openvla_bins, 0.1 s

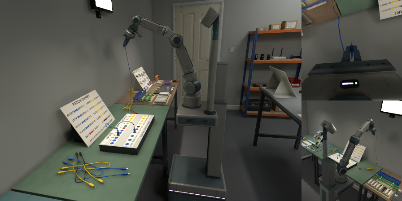R -219 -474 1537, -50 71 49, -40 31 -86, 11. Base. Camera 639, -5 -95 -32

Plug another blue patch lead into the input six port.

128 128 128 128 128 128 0 128 128 128
